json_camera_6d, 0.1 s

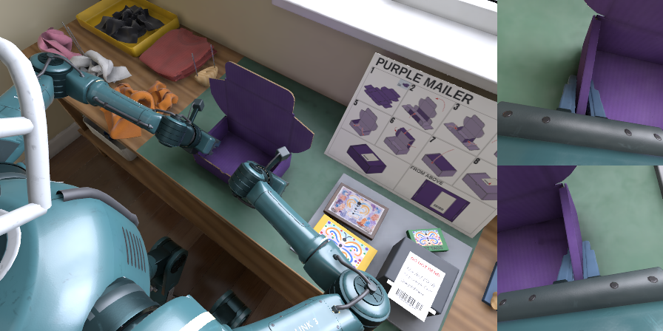R 73 38 831, 37 3 93, 80 50 -34, 9. L -105 -73 908, 38 4 93, 79 51 -34, 13. Base. Camera 1480, -4 -52 -85
{"right": {"position": [0.073, 0.038, 0.831], "rotation": [0.474, -0.866, -0.162, 0.797, 0.500, -0.338], "gripper": 0.009}, "left": {"position": [-0.105, -0.073, 0.908], "rotation": [0.487, -0.858, -0.160, 0.788, 0.511, -0.343], "gripper": 0.013}, "base": [0.000, 0.000, 0.000]}

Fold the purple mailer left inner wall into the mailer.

{"right": {"position": [0.076, 0.047, 0.843], "rotation": [0.458, -0.869, -0.186, 0.799, 0.494, -0.343], "gripper": 0.000}, "left": {"position": [-0.103, -0.065, 0.926], "rotation": [0.476, -0.858, -0.194, 0.791, 0.514, -0.332], "gripper": 0.025}, "base": [0.000, 0.000, 0.000]}
